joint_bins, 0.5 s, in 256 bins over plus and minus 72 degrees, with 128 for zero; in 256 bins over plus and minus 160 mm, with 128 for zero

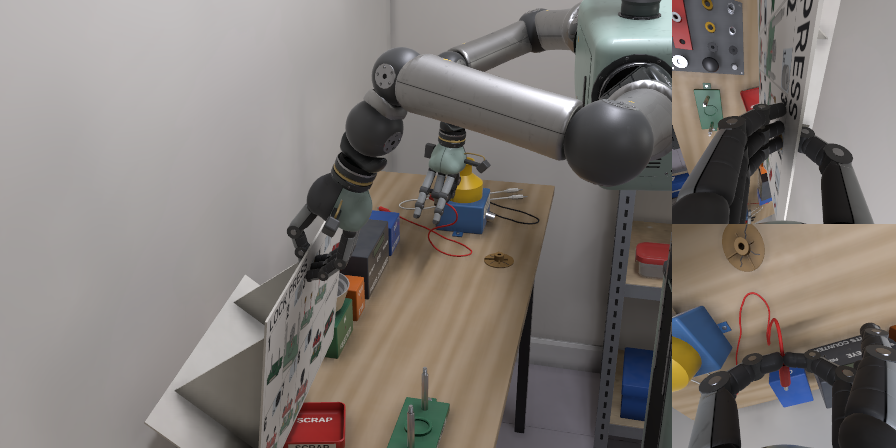R joints 43 72 -59 127 -81 -23 72, 379 -332 142, 10 1 -99, 39 92 5, 0, tips 0 -10 129, 23 88 140, 0 7 131, -23 89 139. L joints 138 73 -125 110 -74 4 -61, 550 419 399, 41 -5 -91, 90 -11 41, 0, tips 0 10 145, 23 -6 146, 0 -6 146, -23 -6 146. Torso joints 848. Base. Camera 336 1607 1056, 13 -89 -44, -99 -13 -4

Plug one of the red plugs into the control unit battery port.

132 105 108 114 143 118 116 0 128 130 127 128 125 130 128 127 126 128 122 130 128 128 128 128 128 128 128 0 128 128 128 128 128 128 128 128 128 128 128 128 128 128 128 128
